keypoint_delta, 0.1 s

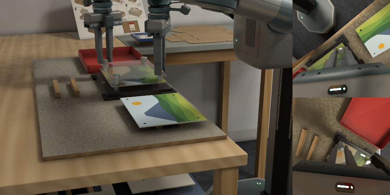R -152 367 1568, 0 100 0, 80 0 59, 27. L 39 366 1408, 0 100 0, -25 0 -97, 32. Base. Camera 452, 0 31 95, 100 1 0

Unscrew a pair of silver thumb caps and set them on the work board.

R500500500508500506491500494 L499500500504500515498500486 B500500500
